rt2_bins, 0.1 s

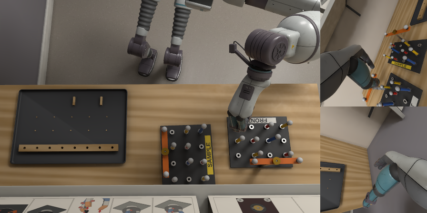R 734 -474 316, 0 0 -100, 98 -20 0, 119, tips 21 -14 152, 30 130 154, 6 130 155. L 581 432 253, 20 36 -91, -96 28 -10, 24, tips 21 -27 154, 22 -89 155, 8 -54 93. Camera 854 236 1154, -26 -7 -96, -29 96 0

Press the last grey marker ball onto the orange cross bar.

1 128 128 128 128 128 128 0 128 128 128 128 128 128 128 128 128 128 128 128 128 128 128 205 128 128 128 128 128 128 128 128 128
